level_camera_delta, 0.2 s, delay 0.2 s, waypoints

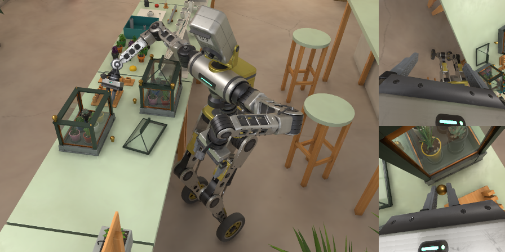R -399 1238 1607, -22 82 -53, -93 0 37, 23. L 94 933 883, -16 97 20, -59 -26 77, 110. Base. Camera 1315, 2 66 75, 100 -4 0

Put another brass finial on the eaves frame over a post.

R503390486499485500477 L500500500499500500500 B500500500
